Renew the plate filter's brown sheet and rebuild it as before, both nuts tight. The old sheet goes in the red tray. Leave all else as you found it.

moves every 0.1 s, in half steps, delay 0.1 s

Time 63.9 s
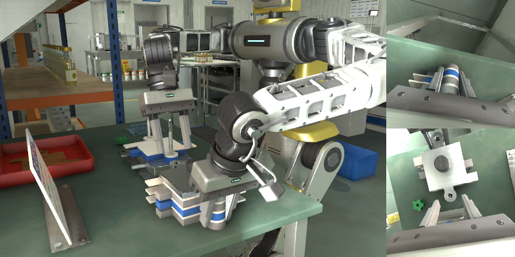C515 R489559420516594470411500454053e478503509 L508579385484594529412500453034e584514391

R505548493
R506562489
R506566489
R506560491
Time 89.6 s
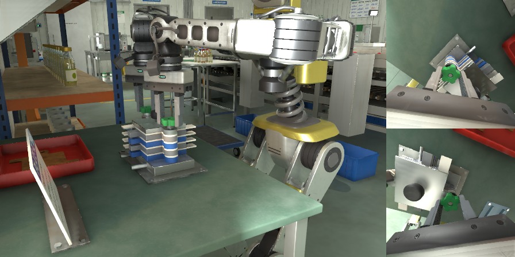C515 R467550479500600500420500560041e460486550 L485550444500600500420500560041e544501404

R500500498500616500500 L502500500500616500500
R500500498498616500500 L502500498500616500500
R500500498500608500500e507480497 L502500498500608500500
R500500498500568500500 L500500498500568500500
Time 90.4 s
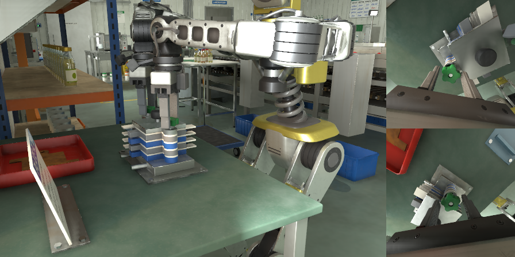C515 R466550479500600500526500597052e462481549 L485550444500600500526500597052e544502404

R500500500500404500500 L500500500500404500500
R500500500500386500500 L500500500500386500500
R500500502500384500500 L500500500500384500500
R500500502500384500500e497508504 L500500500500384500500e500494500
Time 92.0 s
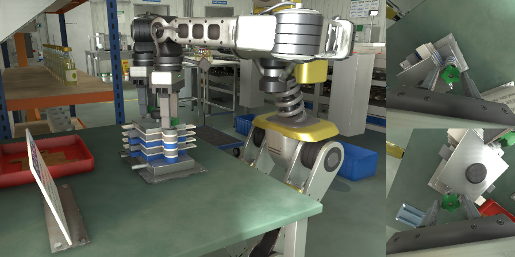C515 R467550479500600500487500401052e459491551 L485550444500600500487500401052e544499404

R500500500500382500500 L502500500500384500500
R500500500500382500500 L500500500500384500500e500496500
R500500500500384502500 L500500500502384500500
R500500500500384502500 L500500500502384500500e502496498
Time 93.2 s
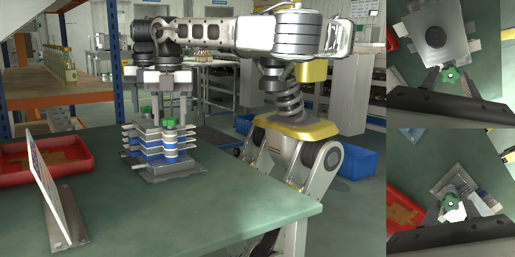C515 R466550479500600500600500494047e459494551 L485550444500600500600500494042e544498404

R500500500500594500500e502490500 L500500500500596500500e500498500
R500500500500614500500 L500500500500612500500
R500500500500616500500 L500500500500616500500
R500500500500616500500 L500500500500618500500
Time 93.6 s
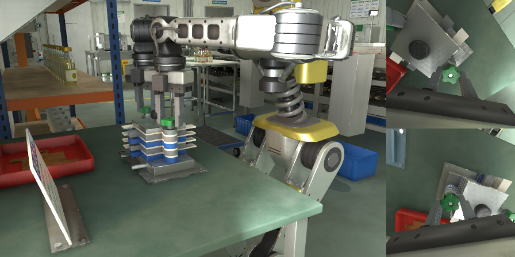C515 R467550479500600500572500430041e459493551 L485550444500600500572500430041e544499404

R500500500500618500500 L500500500500616500500e502498498
R500500500500618500500 L500500500500616500500
R500500500500616500500e502486500 L500500500500618500500
R500500498500616500500 L500500500500618500500
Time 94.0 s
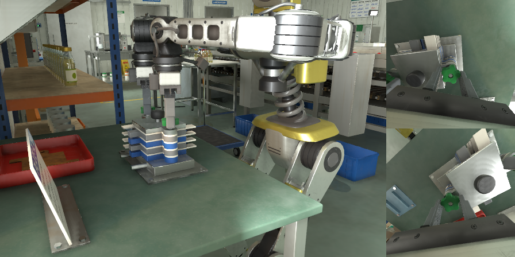C515 R467550479500600500502500400041e459492551 L485550444500600500502500400041e544499404

R500500498500616500500 L500500500500616500500
R500500498498616500500 L500500500500616500500e500500500
R500500498498618500500 L500500500500618500500
R500500498498618500500 L500500500500618502500
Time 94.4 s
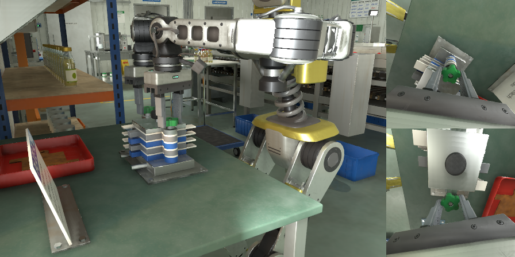C515 R467550479500600500424500436041e459490550 L485550444500600500423500436041e544500404

R500500498500616500500e504484499 L500500500500616502500e498498498
R500500498500616500500 L500500500500616502500
R500500498498618500500 L500500500500618502500
R500500498498618500500 L500500500500618502500
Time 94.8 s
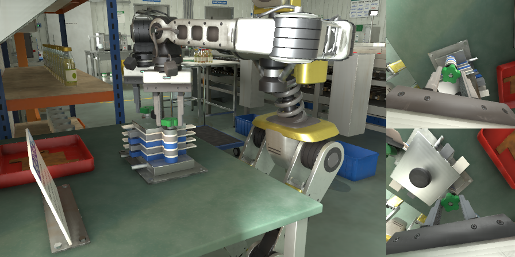C515 R467550479500600500402500519041e460487550 L485550444500600500402500519041e544500404

R500500500500616500500 L500500500500616502500e502498498
R500500498500616500500 L500500500500616502500
R500500498500616500500 L500500500500616500500
R500500500500616500500e504484499 L500500500500618500500
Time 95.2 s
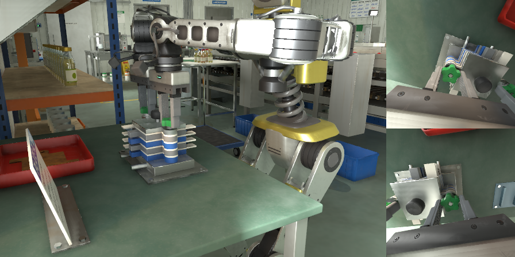C515 R467550479500600500454500589041e460485550 L485550444500600500454500589041e544501404

R500500500498610500500 L500500500500610500500
R500500500500568500500 L500500500500568500500
R500500500500522500511 L500500500500522500511
hold
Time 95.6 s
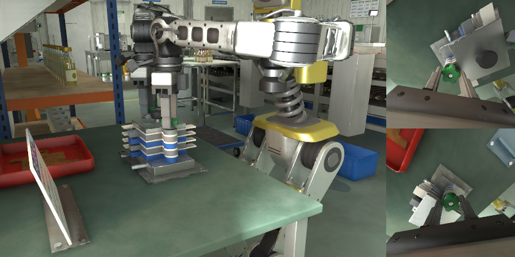C515 R467551479500600500525500597041e461482550 L485551444500600500525500597041e544502404

R500500500500490500500 L500500500500490500500
R500500500500448500500e500500500 L500500500500448500500e502492498
R500500500500406500500 L500500500500406500500
R500500500500388500500 L500500500500388500500
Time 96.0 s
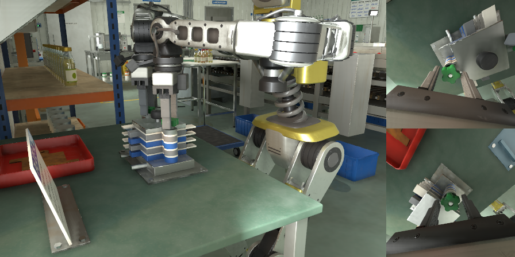C515 R467550479500600500499500600052e461483550 L485550444500600500499500600052e544501404

R500500500500384500500 L500500500500384500500
R500500500500384500500e498508502 L500500500500382500500e502496498
R500500500500384500500 L500500500500382500500
R500500500500382500500 L500500500500384500500
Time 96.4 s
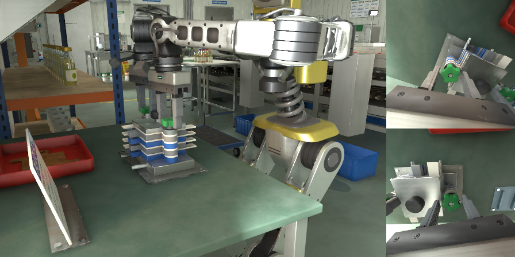C515 R467551479500600500430500571052e460485550 L485551444500600500430500571052e544501404

R498500500500382500500 L500500500500384500500e502498498
R500500500500384500500 L500500500500384500500
R500500500500384500500 L500500500500384500500e502496498
R500502500500384500500 L500500500500382500500
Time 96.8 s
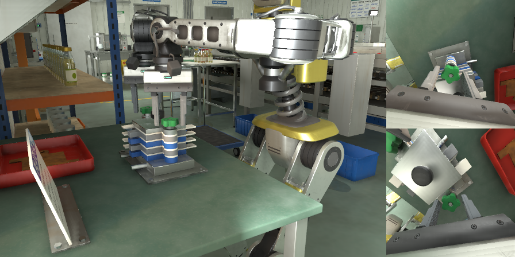C515 R466550479500600500401500490052e460487550 L485550444500600500401500490052e544500404

R500500500500384500500 L500500500500382500500
R500502500500384500500 L500502500500384500500e502494500
R500500500500382500500e500512502 L500500500500384500500
R500498500500382500500 L500498500500384500500
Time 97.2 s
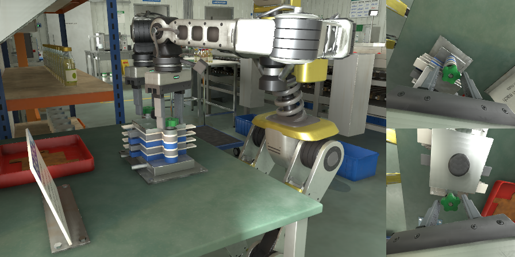C515 R467551479500600500446500416052e459491550 L485551444500600500446500416052e544500404

R500498500500384502500 L500498500500384500500
R500502500500384500500 L500502500502384500500
R500500500500384500500 L500500500500382500500
R500500500500384500500 L500500500500382500500
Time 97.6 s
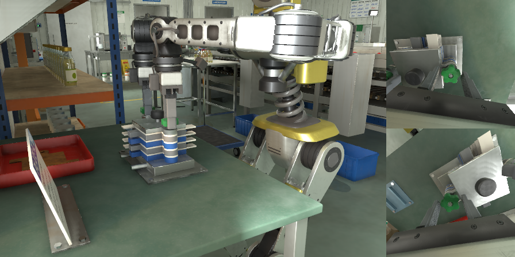C515 R467551479500600500532500405052e459493551 L485550444500600500531500405052e544499404

R500500500500384500500e500502500 L500500500500384500500e500494500
R500500500500384500500 L500500500500384500500
R500500500500392502500 L500500500500392500500
R500500500500432502500 L500500500500432500500
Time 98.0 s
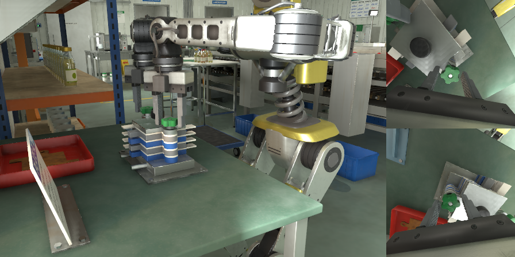C515 R467550479501600500594499465052e459494551 L485551444500600500594500465052e544499404

R500500500502476500500
R500500500
hold
R500500500500502500477 L500500500500500500477
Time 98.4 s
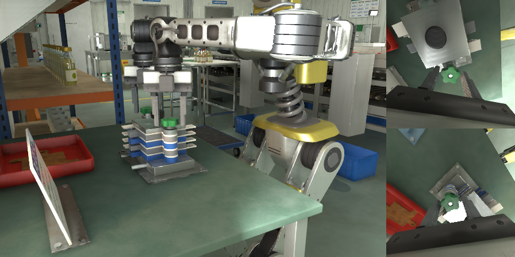C515 R467551479500600500600500495052e459494550 L485551444500600500600500494052e544499404

hold
R500500500498510500500 L500500500500510500500
R500500500498550500500 L502500500500552500500e502498498
R500500500500594500500 L502500500500596500500
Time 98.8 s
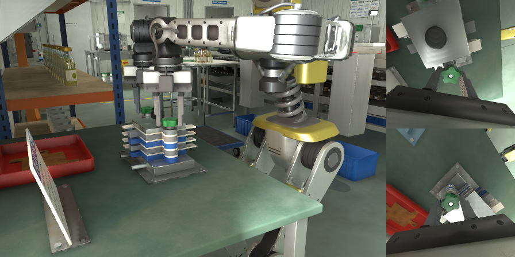C515 R466551479500600500599500486041e459494551 L485551444500600500599500486041e544499404

R500500500500614500500 L502500500500614500500
R500500500500616500500e502490500 L502500500500616500500e500498498
R500500498500616500500 L502500500500616500500
R500500498500618500500 L500500498500618500500
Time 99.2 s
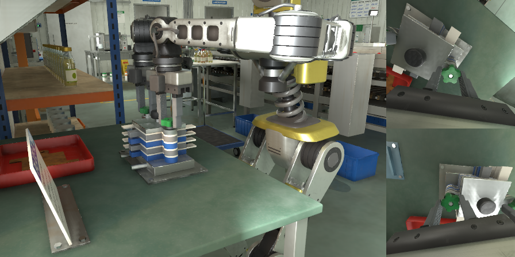C515 R466551479500600500555500416041e459493551 L485551444500600500555500416041e544499404

R500500498498618500500 L500500498500618500500
R500500498498616500500e502488500 L500500500500616500500e500500500
R500500498498616500500 L500500500500616500500
R500500498498616500500 L500500500500616500500
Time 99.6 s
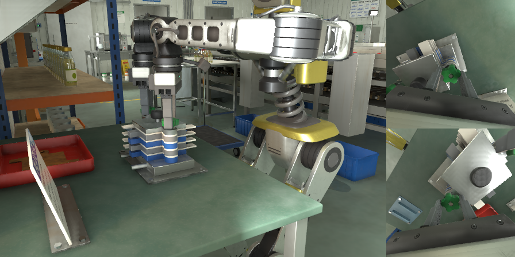C515 R466551479500600500480500402041e459491551 L485551444500600500480500402041e544500404

R500500498498618500500 L500500500500618500500e500500500
R500500498498618500500 L500500500500618500500
R500500498498616500500 L500500500500616500500
R498500498498616500500e502486498 L500500500500616500500
